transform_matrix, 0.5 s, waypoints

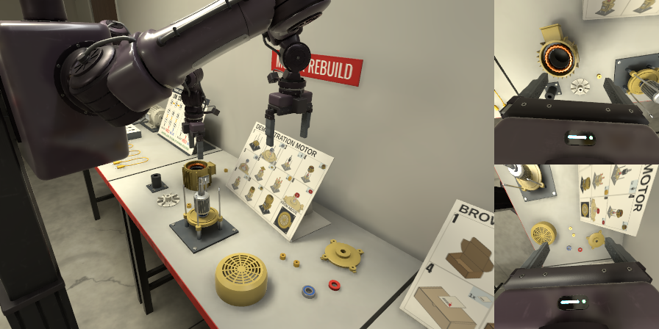R 504 -249 355, 0 0 -100, 98 -18 0, 110. L 497 179 183, -1 0 -100, -34 -94 1, 110. Base. Camera -109 -711 635, 64 64 -43, 71 -70 2
right matrix: 0.179 0.984 0.003 0.504 0.984 -0.179 0.003 -0.249 0.003 0.002 -1.000 0.355; gripper: 0.110
left matrix: 0.940 -0.341 -0.009 0.497 -0.341 -0.940 -0.003 0.179 -0.007 0.006 -1.000 0.183; gripper: 0.110
base: 0.000 0.000 0.000

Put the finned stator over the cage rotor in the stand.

right matrix: 0.179 0.984 0.002 0.504 0.984 -0.179 0.002 -0.249 0.003 0.002 -1.000 0.355
left matrix: 0.999 -0.036 -0.005 0.528 -0.036 -0.999 0.001 0.228 -0.005 0.000 -1.000 0.126
